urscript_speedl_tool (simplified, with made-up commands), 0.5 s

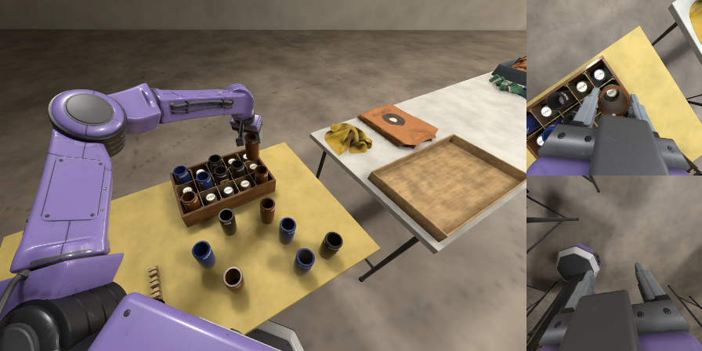R 595 482 2, 0 100 0, 92 0 -39, 72. L -44 472 607, 12 91 39, 95 0 -31, 54. Base. Head 18 49. Camera 701, 0 75 66, 100 0 0

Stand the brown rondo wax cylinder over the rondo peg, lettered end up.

right: speedl(in_tool([0.000, 0.000, 0.000, 0.00, 0.00, 0.00]), a=5)
right: rq_move(59)
left: speedl(in_tool([-0.039, 0.001, 0.088, 0.00, 0.00, 0.00]), a=5)
left: rq_move(128)
set_base([0.000, 0.000, 0.000])
set_head([0.00, 0.00])
